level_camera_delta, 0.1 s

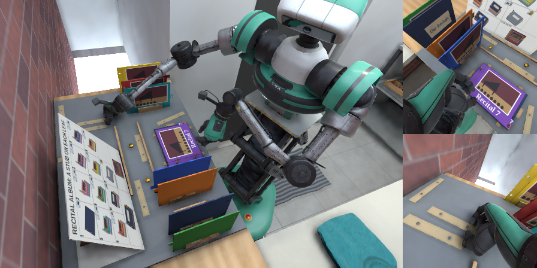R -352 859 814, -33 93 -16, -40 1 92, 8, tips 18 30 107, 18 63 108, 6 44 67, -10 40 59, -21 40 54. L 74 733 657, -34 82 47, 10 -46 88, 12, tips 15 -33 124, 24 -60 125, 6 -60 125, -10 -40 66, -21 -39 60. Base. Camera 868, 8 74 67, 99 -11 0

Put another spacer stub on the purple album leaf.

R500478500499498498492t500508497i501493497m500500498r500501498l500501499 L502502500500499501501t499500500i500500500m500500500r500500500l500500500 B500500500
